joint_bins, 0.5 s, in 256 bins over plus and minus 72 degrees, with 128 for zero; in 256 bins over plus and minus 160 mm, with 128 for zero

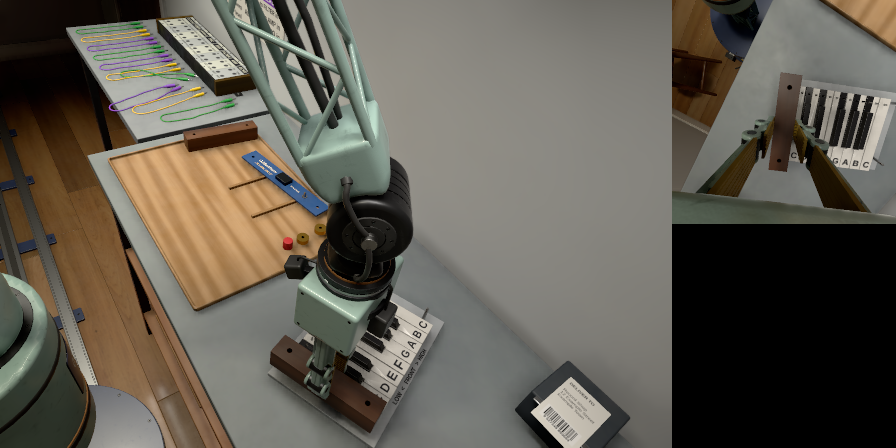R joints 45 24 128 0 28 29, 425 -399 98, 0 0 -100, 96 26 0, 38. Torso joints 25. Base. Camera 142 -604 732, 55 48 -69, 74 -66 13

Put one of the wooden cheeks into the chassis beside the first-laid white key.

128 130 129 128 126 128 40 128 128 128 128
